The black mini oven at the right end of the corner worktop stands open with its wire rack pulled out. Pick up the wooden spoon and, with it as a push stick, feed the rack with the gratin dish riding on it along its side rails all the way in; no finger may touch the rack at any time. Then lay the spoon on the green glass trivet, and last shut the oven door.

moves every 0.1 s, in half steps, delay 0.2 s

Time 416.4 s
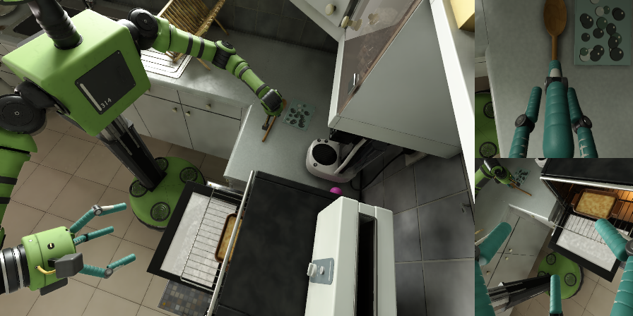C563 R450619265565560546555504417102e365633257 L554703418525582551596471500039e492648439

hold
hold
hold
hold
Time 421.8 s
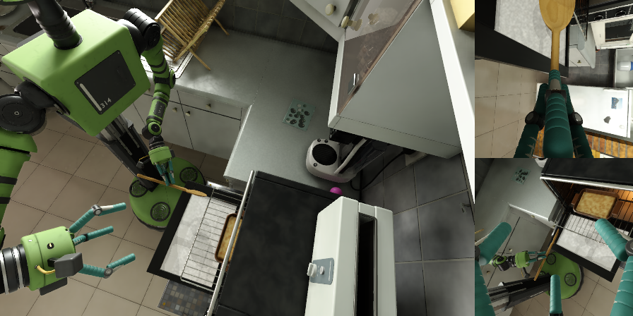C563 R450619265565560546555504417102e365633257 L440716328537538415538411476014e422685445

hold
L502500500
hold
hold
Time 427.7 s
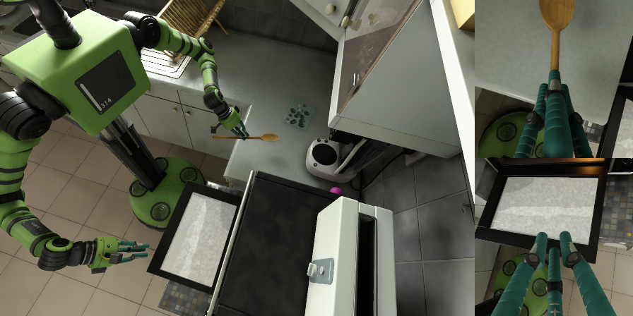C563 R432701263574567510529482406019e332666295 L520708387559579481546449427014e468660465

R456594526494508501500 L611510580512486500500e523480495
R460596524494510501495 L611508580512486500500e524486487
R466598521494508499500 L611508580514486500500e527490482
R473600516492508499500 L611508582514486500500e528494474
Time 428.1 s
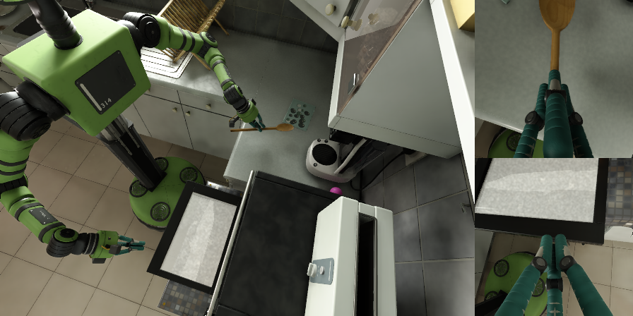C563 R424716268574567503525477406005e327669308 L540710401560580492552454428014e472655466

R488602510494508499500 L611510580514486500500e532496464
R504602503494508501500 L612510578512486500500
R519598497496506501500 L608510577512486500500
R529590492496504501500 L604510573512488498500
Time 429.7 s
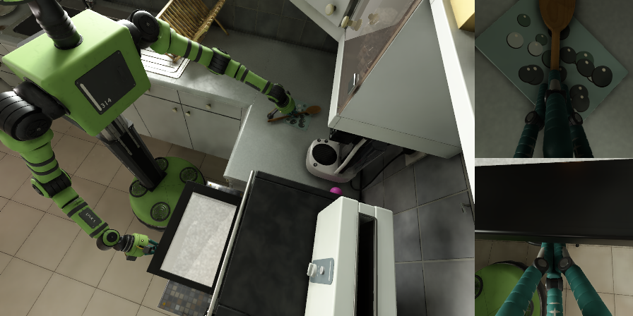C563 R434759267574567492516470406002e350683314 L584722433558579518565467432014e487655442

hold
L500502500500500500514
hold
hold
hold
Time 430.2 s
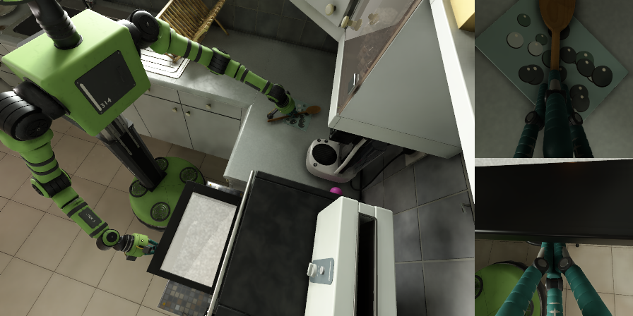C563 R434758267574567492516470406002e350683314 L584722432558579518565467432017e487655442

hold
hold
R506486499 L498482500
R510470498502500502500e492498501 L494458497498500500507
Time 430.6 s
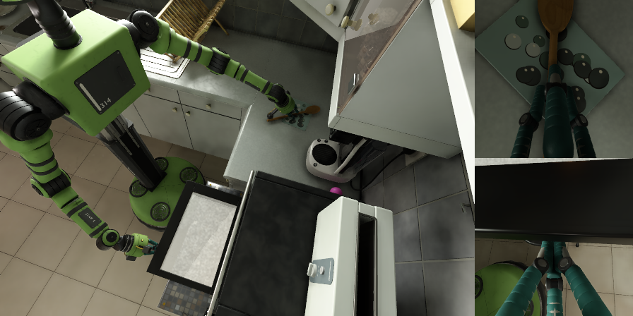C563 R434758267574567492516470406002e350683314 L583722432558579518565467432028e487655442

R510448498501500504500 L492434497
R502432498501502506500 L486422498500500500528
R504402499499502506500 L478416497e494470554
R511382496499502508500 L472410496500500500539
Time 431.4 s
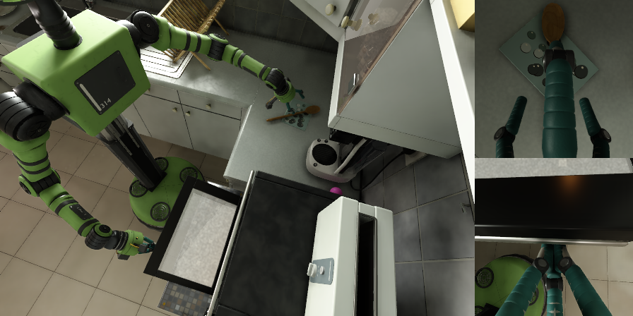C563 R434736267568573492518473405002e342681314 L578699431559579517565466432088e485649455

R564378481500502510500 L487462494
R574384479500502510500
R585390476500502510500
R593398474500502510500
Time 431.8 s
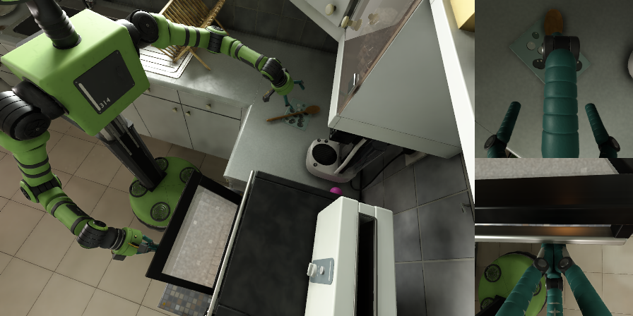C563 R440715265562578492518475405002e346681309 L573688430558579517565467432102e484645461

R600406471500502510500e619486423
R604416471500502510500e628478430
R602424471500500510500e631470439
R600434471502500510500 L504502501
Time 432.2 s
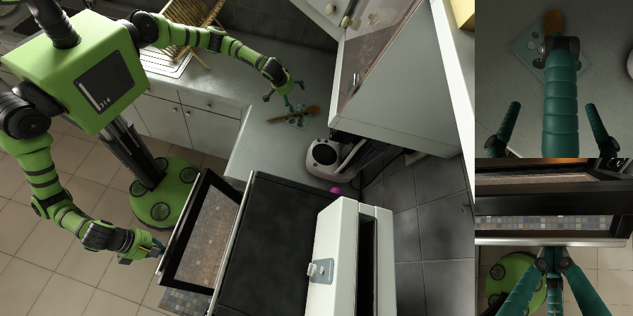C563 R454698261557582491519476405002e361679295 L573688429558579517565467432102e484645461

R593448474502500510500
R586458477501500508500e591454457
R578468480501500508500e575450461
R572474481499500506500
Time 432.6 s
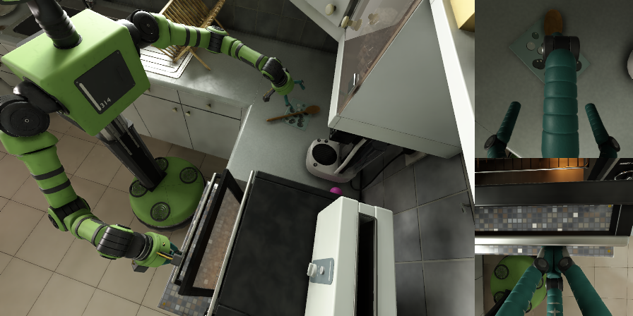C563 R469687257552585492520479404002e382674286 L573688430558579517565467432102e484644461

R564480481501500506500
R555484484
R544488489
R536492491500500502500e528476490
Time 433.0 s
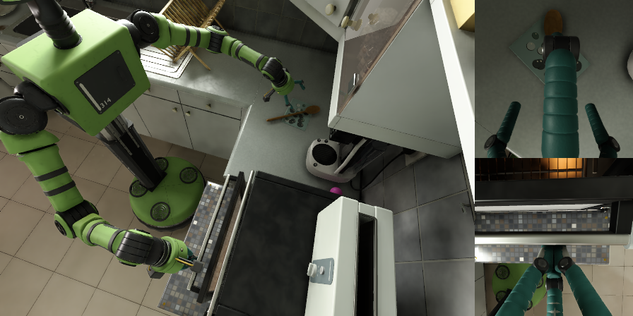C563 R480683254548587492520480404002e394666280 L573688430558579517565467432102e484644461

R529492492e522476487
R525492494500500502500e518474487
R517494495e512482490
hold
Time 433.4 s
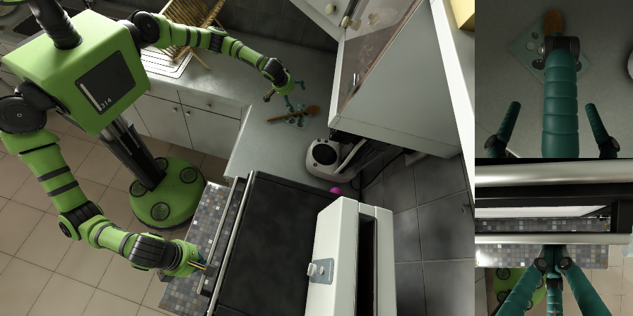C563 R487681252547588492520480404002e400661278 L573689429558580517565467432102e484644461

hold
L502502498
hold
hold
hold
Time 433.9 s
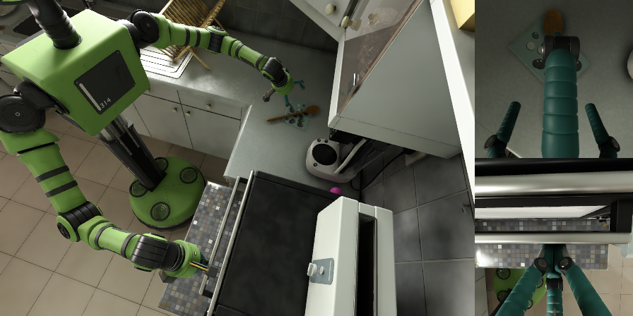C563 R487681252546589492521481404002e401659277 L573688429558579517565467432102e484644461

hold
L504504501
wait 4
R487490504
R464482509500500500515
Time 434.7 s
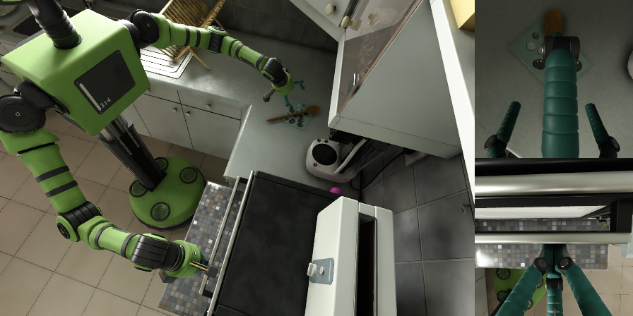C563 R487681252546589492521481404002e401659277 L573689430558579517565467432102e484645461

R433468514e442508481
R412462517500500500540e424502470
R405454514500500500540e420496470
R408456508500500500540e422486468
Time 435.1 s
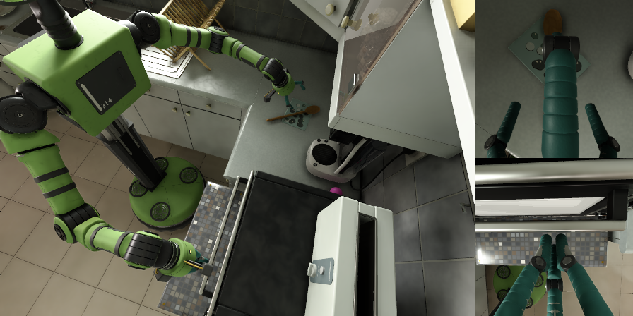C563 R483678253546588492521480404016e397660276 L574689429558580517566467432102e484645461

R417458503502500500531e426478468
R425462503502500502535e425468464
R437468503e437470472
R451474503e454478481
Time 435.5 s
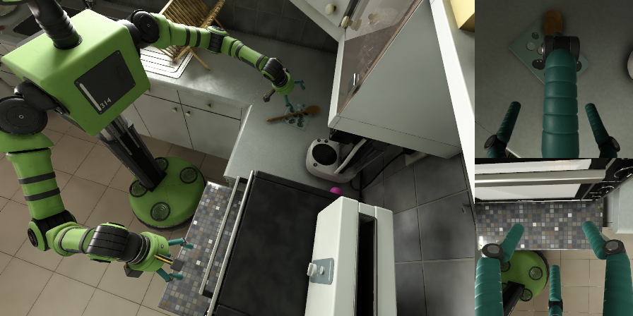C563 R467671255547588491520480404087e383659271 L573689430558579517565467432102e484645461

R471486502
hold
R498498500500500500500
R502500500
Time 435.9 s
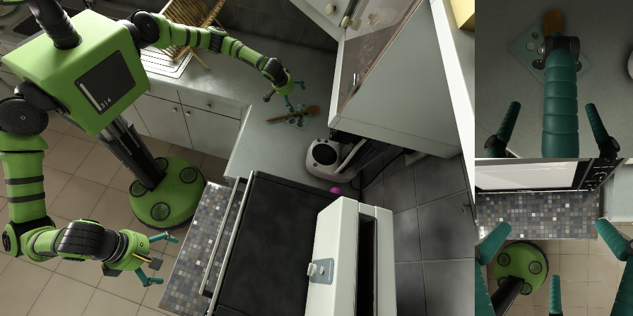C563 R458666255546588492520480404102e375655267 L573689430558579517565467432102e484645461

hold
hold
hold
hold
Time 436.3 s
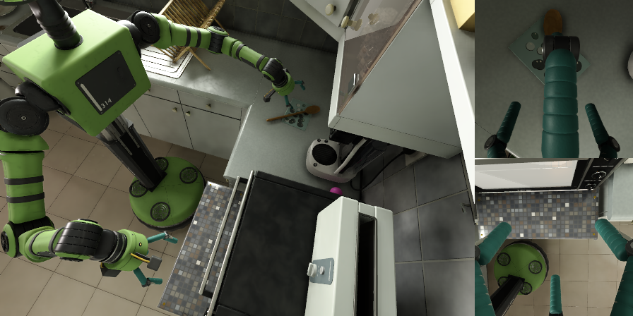C563 R458666255546588492520480404102e374654267 L574689429558580517565467432102e484645461

hold
hold
hold
hold
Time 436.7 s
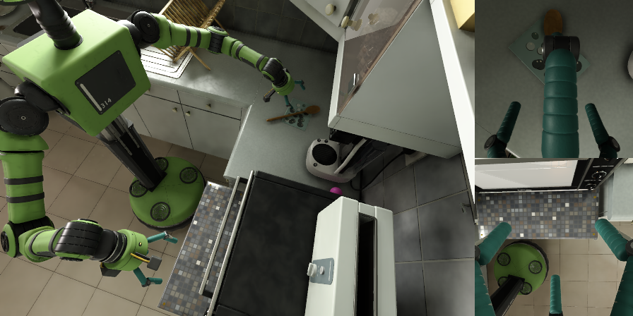C563 R458666255546588492520480404102e374654267 L574689430558580517565467432102e484645461

hold
hold
hold
hold
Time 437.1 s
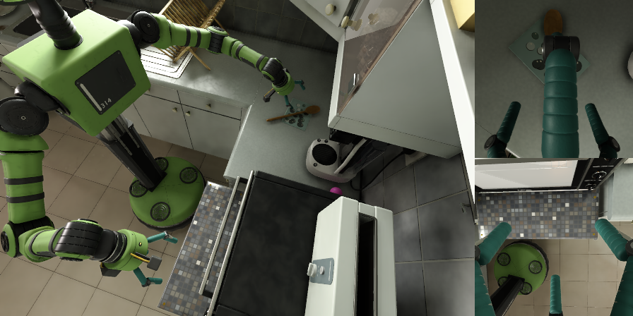C563 R458666255546588492520480404102e374654267 L573689430558580517565467432102e484645461

done
